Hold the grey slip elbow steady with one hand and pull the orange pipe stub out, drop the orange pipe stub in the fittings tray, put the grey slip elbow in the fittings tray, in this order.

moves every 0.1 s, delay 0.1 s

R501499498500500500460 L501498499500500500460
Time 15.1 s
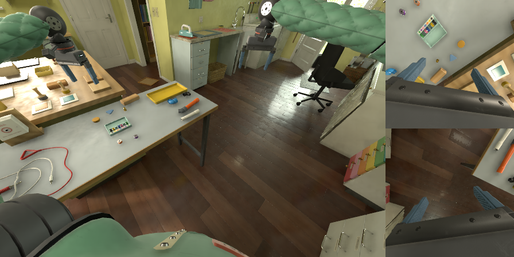C545 R574563416500600500402500520110e651526316 L373571396500600500402500520110e314543287

R497501500499501500460 L506500500501503500460
R490504502498503501460 L515502501502507500460
R477510505496505501460 L531506503504512499462
R465516509495506501479 L548511506506517498500
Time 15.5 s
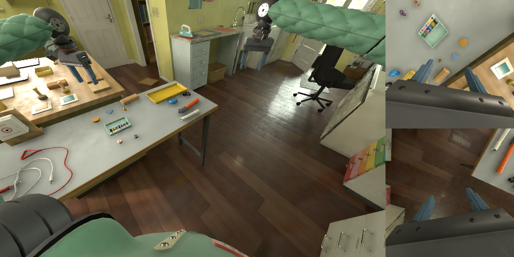C545 R571564417499600498403500523065e649527318 L377573397500600502404500526065e314543288

R456521512494507502500e462510532 L558515508506520497500
R453524513494508502500e459512533 L564517509506522497500e515479530
R451524512494508502500e456515533 L568518508506522496500e518478534
R450525511494508503500e455518531 L568517508506522495500e519479535
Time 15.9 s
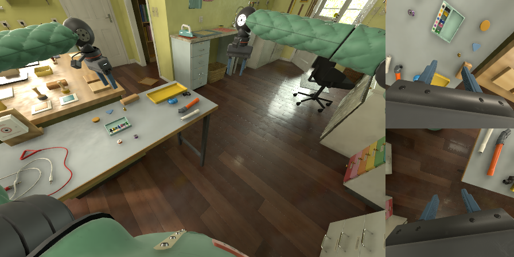C545 R552574422497599489406501533055e637530328 L402580400505599509415500553059e318538296

R451526511494508503500e455520529 L567519507506521495500e522483537
R451526511494508503500e454521528 L567519507506521495500e524484538
R451527511495508503500e453523526 L567521507505522494500e527487541
R452528510495508504500e454524523 L566522507504522493500e529490542
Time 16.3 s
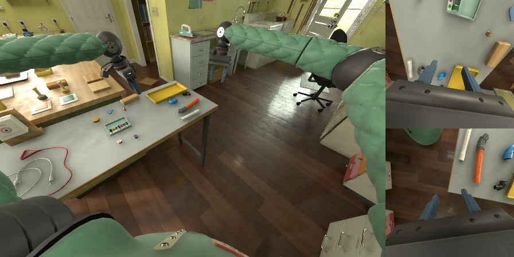C545 R531585427491598480410501544055e620536339 L430589404515598514436500577059e326530309

R454530508495507504500e455526521 L565523507504521493500e531494543
R455531507495507504500e455527518 L564525506504521493500e533499544
R458533504495508504500 L561528505503521493500e534504543
R462534501495508504500 L556531504503521493500e534509541
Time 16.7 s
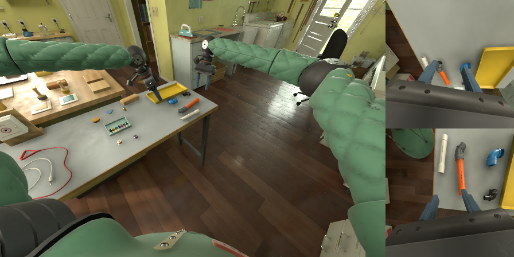C546 R511599431483595473416500553055e604545347 L456600407528595511462500593059e338526325

R470531498496507504500 L545529503502519494500
R483521495497505503500 L528521501502514495500
R493511495498503502500 L514512499501509496500
R498503496
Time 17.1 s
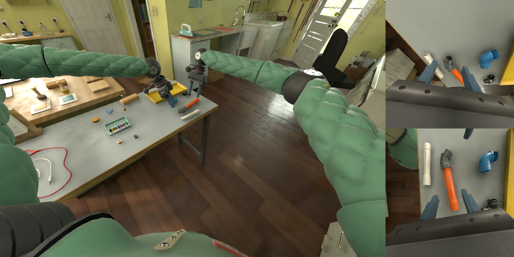C546 R500611430476592469421500561055e595555349 L472611408537593505486500599059e348530337

L501499499
hold
hold
hold
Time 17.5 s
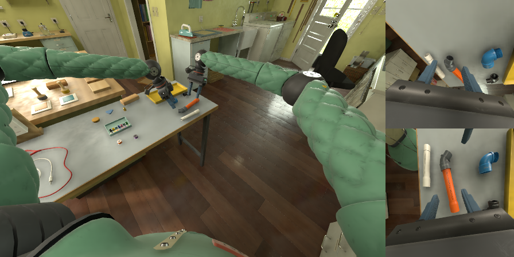C546 R500612430476592469421500561055e596556350 L473612408539592505488500599059e348531338

hold
R501497498 L501497498
L501497497
hold
hold
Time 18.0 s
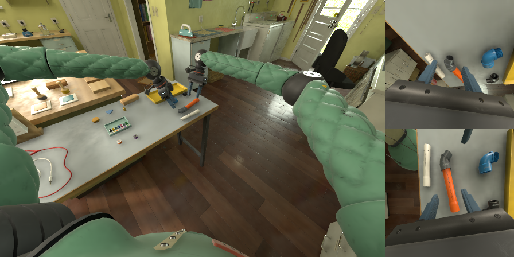C546 R500611430476592469421500561055e596556349 L473612408539592505488500599059e348531338

R500500498 L501500499
R498509494 L505508499
R496518491 L510518499
R494527488 L514526500e516508517
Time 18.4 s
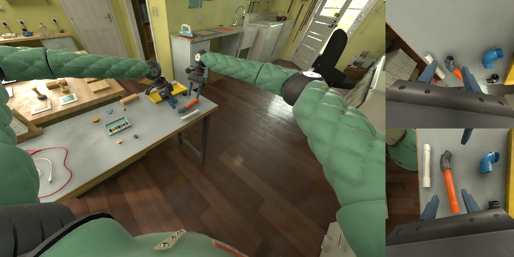C546 R500613429476592469421500561055e596557349 L473613408539592505488500599059e349532339

R493529488 L515528501e518508518
R494523490 L511523500
R497513494 L507513499
R498505495 L503505498
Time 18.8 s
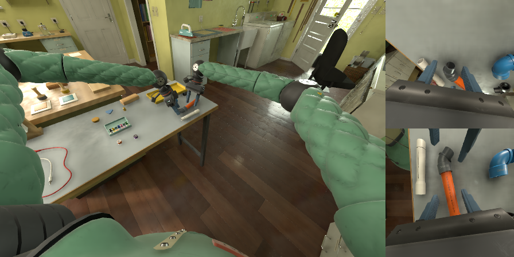C546 R497624425476592469421500561055e596563349 L478624408539592504488501599059e354534344

hold
hold
R501498499500500500460 L501498499500499500460
R501499499500500500460 L501498500500499500460
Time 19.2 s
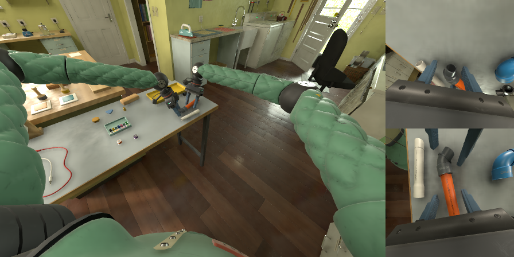C546 R496626424476592469421500561055e597564349 L479626408539592505488500599059e354535345

R501499499500500500460e491500502 L501498499500500500460
R501498499501500500460e492500502 L500498499501500500470
R501497499501500500473
L500498499500500500500
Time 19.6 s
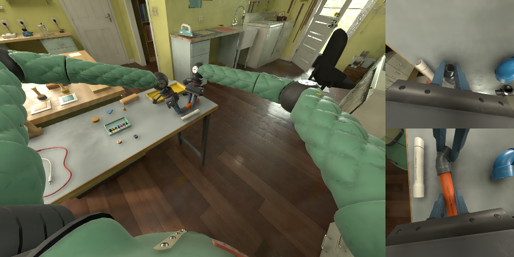C546 R496626424476592469421500561024e596563349 L479626408539592505487500599024e354535344

hold
hold
hold
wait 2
R503498502
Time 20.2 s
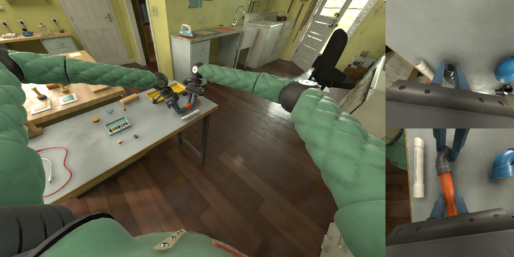C546 R496626424476592469421500561024e597563349 L479626409539592505487500599024e354535345

R506498505
R510498510 L500499498
R513498513
R517498517
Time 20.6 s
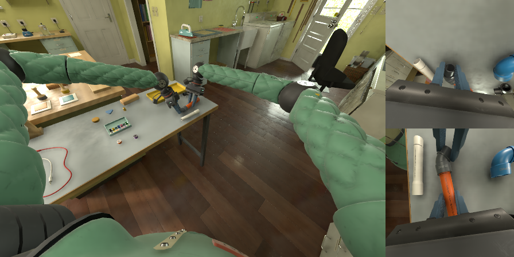C546 R497626426475592468421500561024e596564349 L480626410540592506486499599024e355535345

R517495518
R511484512
R507473507
R505462504e490484503
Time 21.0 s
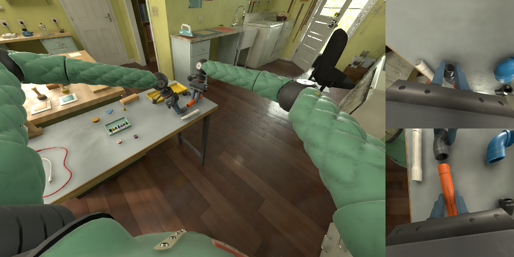C546 R503622433476592469421500561024e595562349 L479626408539592505487500599024e354535344

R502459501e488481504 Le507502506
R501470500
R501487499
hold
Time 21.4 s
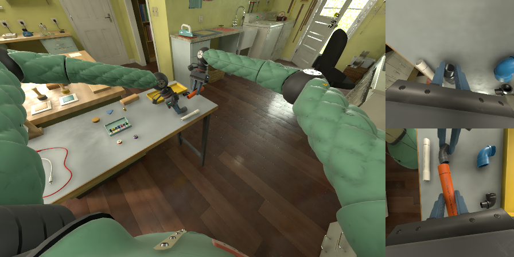C546 R504610434476592470421500561024e595554350 L479626409539592505487500599024e354534345

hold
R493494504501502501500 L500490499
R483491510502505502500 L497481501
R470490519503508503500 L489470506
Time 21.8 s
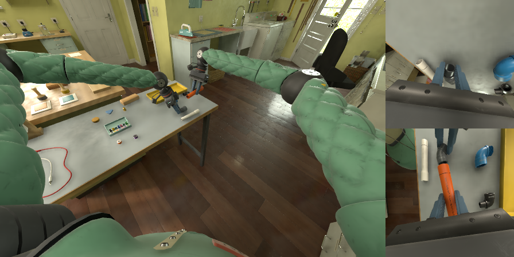C546 R501609435474592470422498563024e594555350 L479624409539592505487500599024e354534344

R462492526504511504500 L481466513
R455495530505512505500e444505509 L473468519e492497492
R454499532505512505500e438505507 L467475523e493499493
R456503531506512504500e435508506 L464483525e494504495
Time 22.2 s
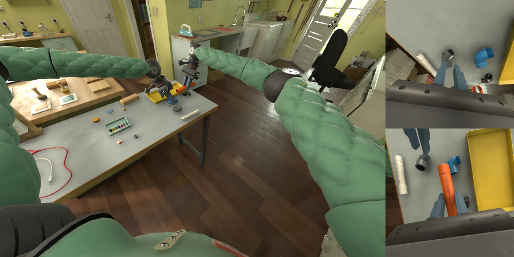C546 R485607447465592479433491574024e579555353 L470612415539592505487500599008e349532340

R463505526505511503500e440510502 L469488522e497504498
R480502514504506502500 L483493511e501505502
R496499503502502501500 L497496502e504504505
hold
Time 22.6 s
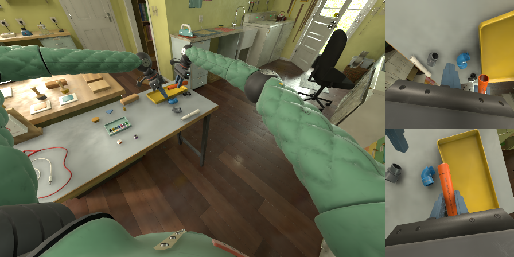C546 R473609456460591489442485580024e563556354 L460608423539592505487500599000e347532336

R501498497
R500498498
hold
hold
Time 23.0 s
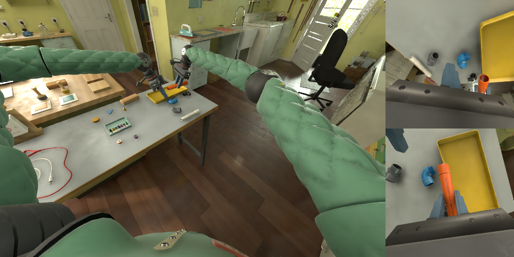C546 R473609456460591489442485580024e563556354 L460608423539592505487500599000e346532336

L501498499
R502498497500500500517 L501498498500500500540
R497498500501501501500 L504499496500502501540
R489498506502503501500 L509501493500505502540
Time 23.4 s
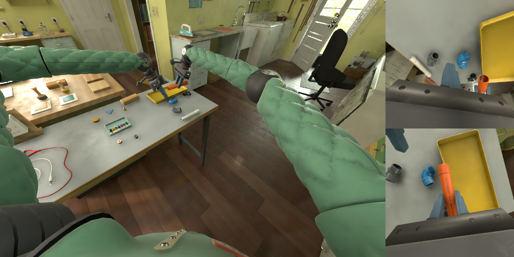C546 R473609456460591489442485580024e563556354 L460608422539592505487500599000e346532336

R480504513503506502500 L517503487500509504540
R472513518504509502500 L524506481500513506531
R474523518505511503500 L528507479500515507500e526496523
R481529513505511503500 L530507479501515507500e527495523
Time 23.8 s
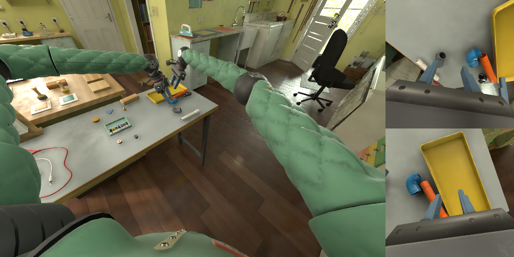C546 R463613463457590497451480585041e553558354 L467611417533594499502500600056e350532340

R493526508505510502500 L525504482501513506500e523497519
R498518502505508502500 L518502486501510504500e517500514
R501508499 L509500492500506502500e512502510
R500501498 L503499496500503501500
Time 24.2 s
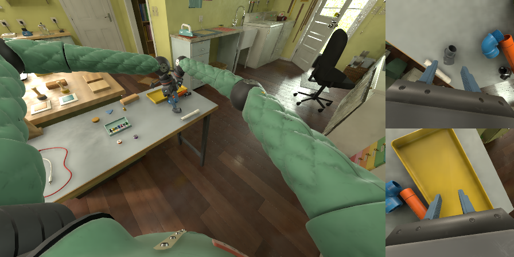C546 R460623467454589508463473589041e550564353 L476613411526596495519499598056e358529346

hold
L499499499
R502498498
hold
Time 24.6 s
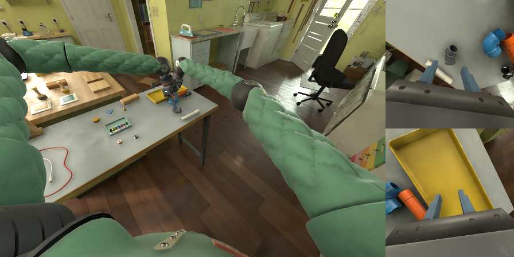C546 R460624467454589508463473589041e551565353 L476613410525597495521500598056e359529347

L502498499
hold
R501497497
R501497497 L501498498
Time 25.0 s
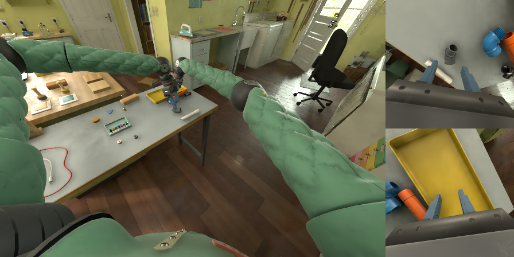C546 R459624467454589508463473589041e551565353 L476613410525597495521500598056e359528347

R501497497
hold
hold
hold
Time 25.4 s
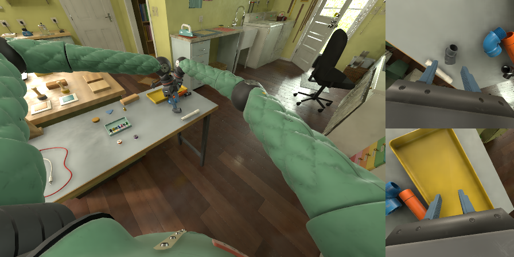C546 R459623466454589508463473589041e552565353 L477613410525597495521500598056e359528347

L500498499
R501497497
hold
hold
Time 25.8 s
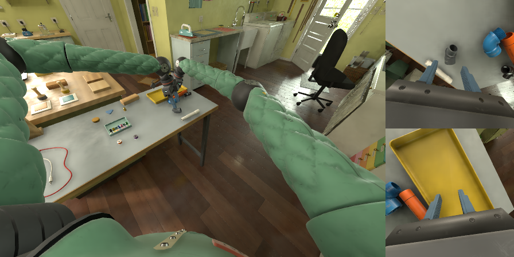C546 R459623466454589508463473589041e552565353 L476613410525597495521500598056e359529347

hold
hold
hold
hold
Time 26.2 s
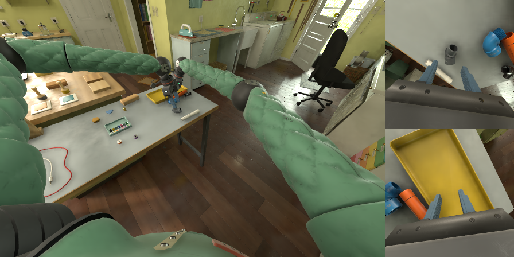C546 R459623466454589508463473589041e552565353 L476613410525597495521500598056e359528347

hold
hold
hold
hold
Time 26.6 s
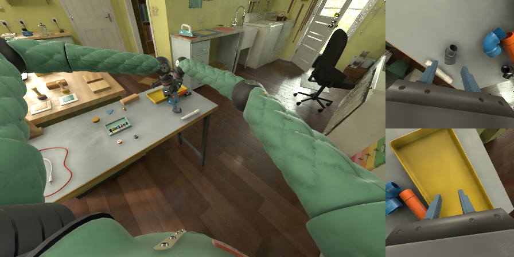C546 R459623466454589508463473589041e552565353 L476613410525597495521500598056e359528347

hold
hold
hold
hold
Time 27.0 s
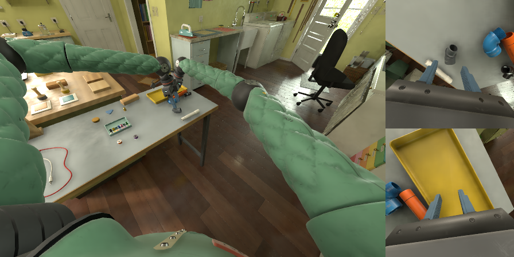C546 R459623466454589508463473589041e552565353 L476613410525597495521500598056e359528347

hold
hold
hold
hold
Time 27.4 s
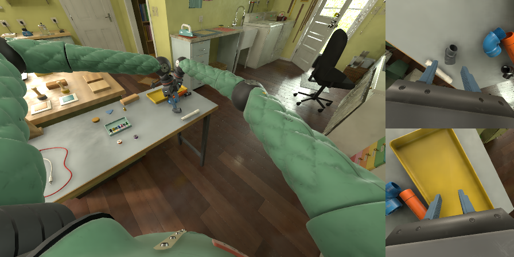C546 R459623466454589508463473589041e552565353 L476613410525597495521500598056e359528347

hold
hold
hold
hold
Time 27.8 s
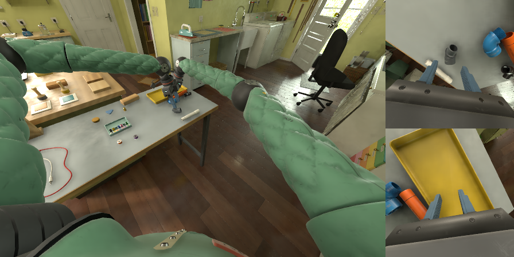C546 R459623466454589508463473589041e552565353 L476613410525597495521500598056e359528347

R504492496499498499491 L502502498500499500500
R508485493497494497500 L503507497500498500500
R513477489495490495500 L504511497500497500500
R518474485494488493500 L504514497500496500500
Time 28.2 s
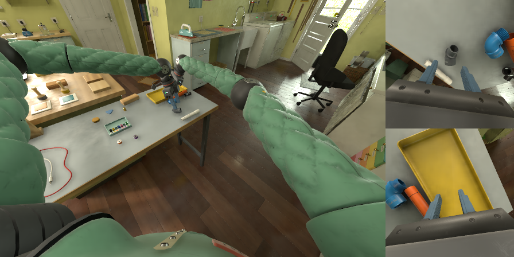C546 R461620465456590503457476587032e551563353 L477616410526597495519500598056e359529347

R521476479494487492500 L505515497500495500500
R521482475494486491500e485488499 L505515498500495500500e510506509
R521491473494486491500 L505514498500496500500e509506508
R518501474495486491500 L505511498501496500500
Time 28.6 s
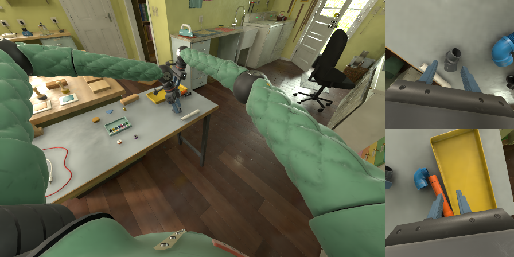C546 R469612457468594488439489579032e552556353 L479623410526597497512500599056e361531349

R512508481496489493500 L503509498501497500500
R506509489497492494500 L502505499500498500500
R503506494498495496500 L501502499
L501500499500499500500
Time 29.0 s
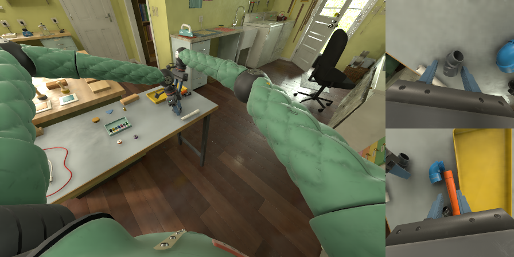C546 R473615451479596479428500569032e552555354 L480626409526597498508500600056e362532350

R503498497500500500500
L501498498500500501460
L501498498500500501460
L501498499500500500460
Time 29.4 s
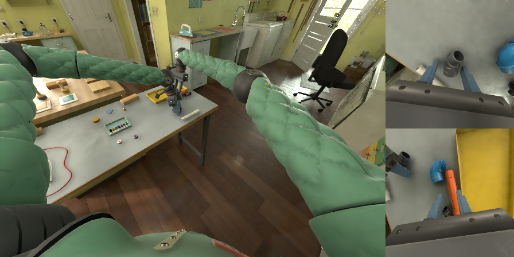C546 R473615451480596479428500569032e551556354 L480626409525597498508500600044e362532350

L500498499500500500467
hold
hold
hold
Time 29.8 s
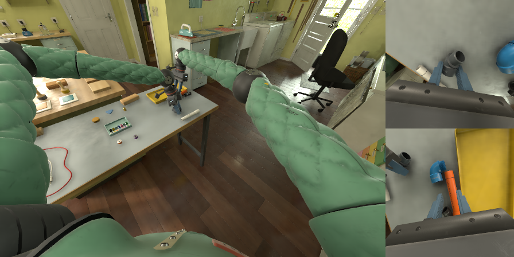C546 R473615451480596479428500569032e551556353 L480626409525597498508500600032e362532350

hold
R501498498
R502498498
hold
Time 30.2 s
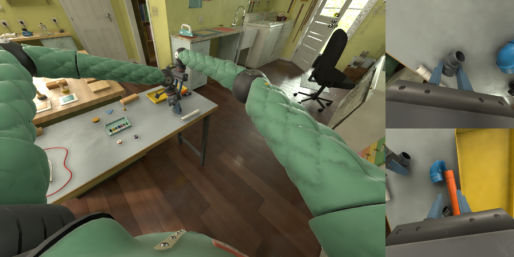C546 R473615451480596479428500569032e551556353 L480626409525597498508500600032e362532350

hold
hold
hold
hold
